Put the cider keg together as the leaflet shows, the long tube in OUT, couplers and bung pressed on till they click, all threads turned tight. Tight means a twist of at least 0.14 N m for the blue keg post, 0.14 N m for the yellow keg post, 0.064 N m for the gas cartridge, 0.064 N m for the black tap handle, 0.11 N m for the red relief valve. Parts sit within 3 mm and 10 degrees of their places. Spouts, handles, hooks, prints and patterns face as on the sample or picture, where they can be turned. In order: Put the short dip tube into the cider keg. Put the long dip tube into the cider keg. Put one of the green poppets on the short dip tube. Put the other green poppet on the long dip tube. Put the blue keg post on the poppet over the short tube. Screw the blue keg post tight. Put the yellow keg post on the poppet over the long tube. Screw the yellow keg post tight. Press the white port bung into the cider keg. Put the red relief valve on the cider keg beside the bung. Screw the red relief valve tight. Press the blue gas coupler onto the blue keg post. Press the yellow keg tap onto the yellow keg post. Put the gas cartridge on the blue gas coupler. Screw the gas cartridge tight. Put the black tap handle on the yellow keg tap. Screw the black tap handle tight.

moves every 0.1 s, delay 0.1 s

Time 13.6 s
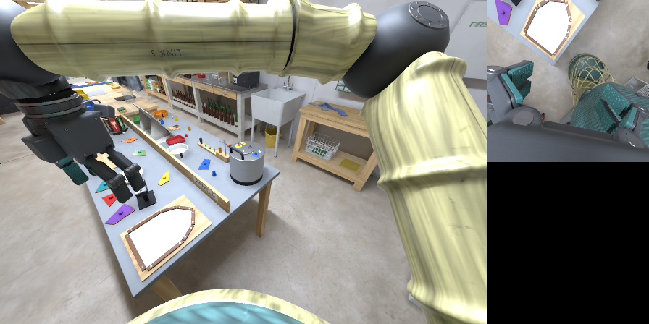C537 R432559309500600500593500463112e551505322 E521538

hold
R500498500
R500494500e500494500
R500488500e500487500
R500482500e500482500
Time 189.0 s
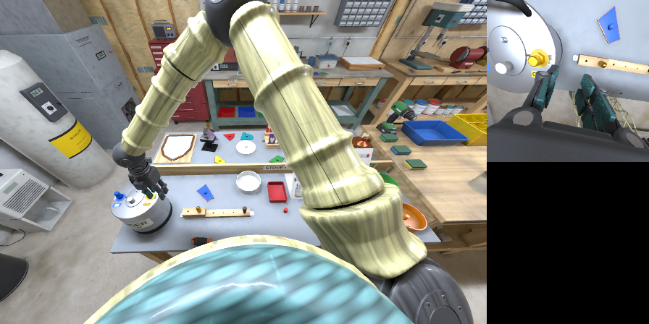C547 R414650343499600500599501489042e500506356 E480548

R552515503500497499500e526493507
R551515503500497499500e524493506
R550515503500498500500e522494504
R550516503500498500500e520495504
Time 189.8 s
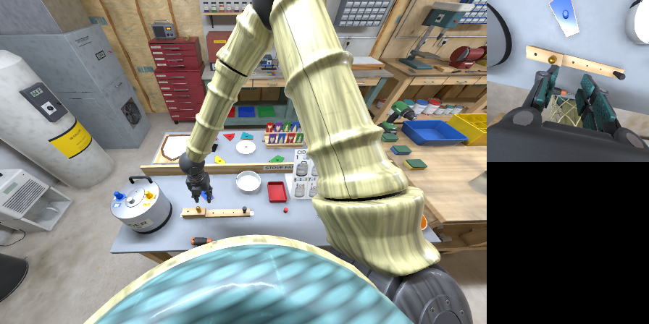C548 R457663345499600500600501497042e517502359 E480548

R551516503500497499500e514499503
R550516503500497499500e514501504
R550516503500497499500e519505507
R550516503500498500500e527509511
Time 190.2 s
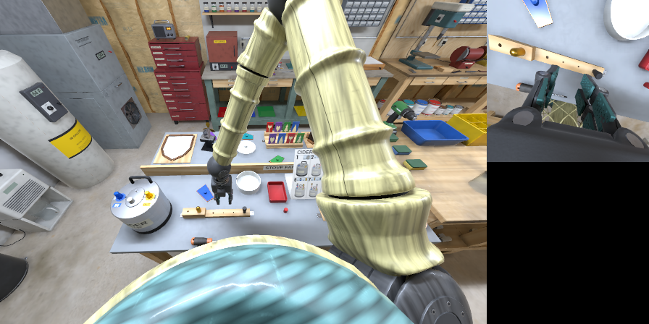C547 R479670347500600500600500502042e524501361 E480548

R551516503500498500500e537513515
R551516503500497499500
R551516503500497499500
R550516503501497499500e550518511
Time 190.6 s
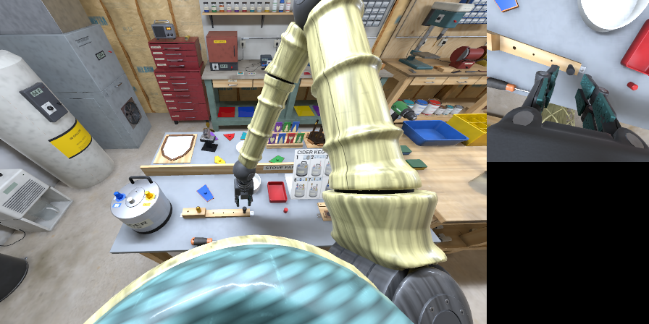C548 R502677348499600499600501506042e541507366 E480548

R550516503501497499500e550517508
R550516503500497499500e548516504
R551516503500498500500e547514501
R551516503500498500500
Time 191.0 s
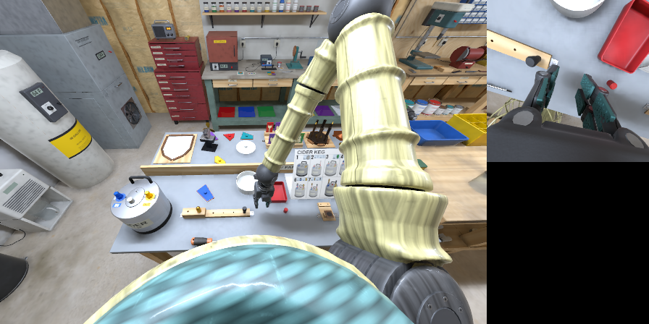C548 R527685350499600500599501511042e569516370 E480548

R550515503501497499500
R547515503501497499500e538512495
R543514503500498499500e530509495
R534510502500498499500e524507495
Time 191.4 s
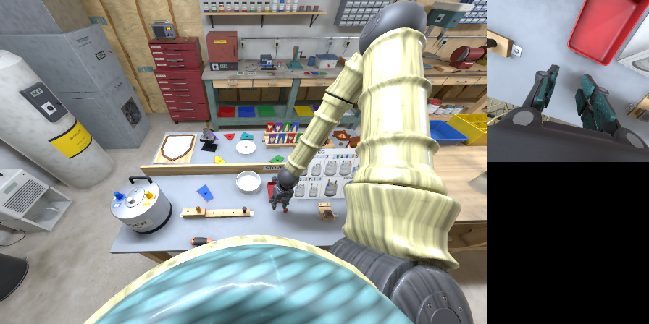C547 R546692351499600500599501515042e584521368 E480548

R524507501
R512504501
R504501500
hold
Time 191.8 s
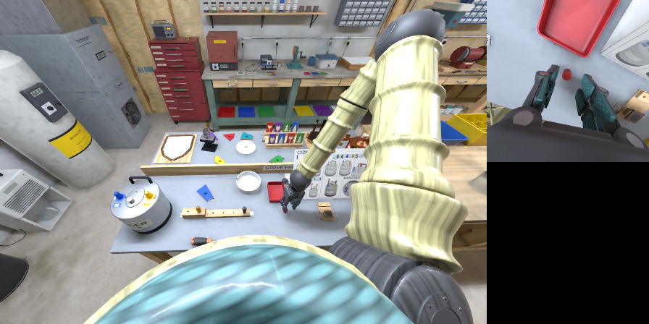C547 R558695351499600500599501517042e593523367 E480548

hold
hold
hold
R498508500
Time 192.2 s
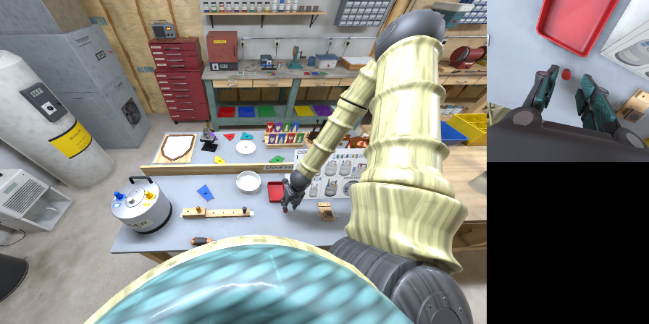C547 R558695351500600500599500517042e593523367 E480548

R497518499
R498523499e504526509
R499522500e505525507
R499518499
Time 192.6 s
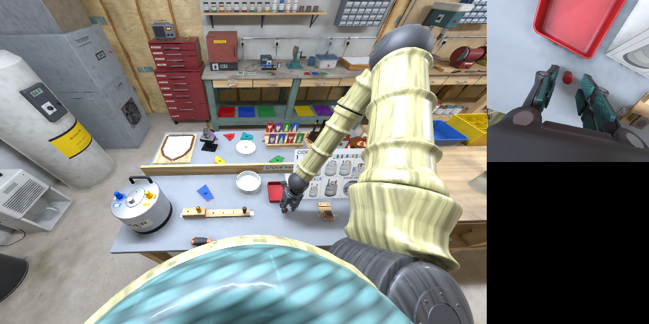C548 R557702351500600500599500517042e594531369 E480548

R500513499500500500473
R500508500
R499504500
R499501499
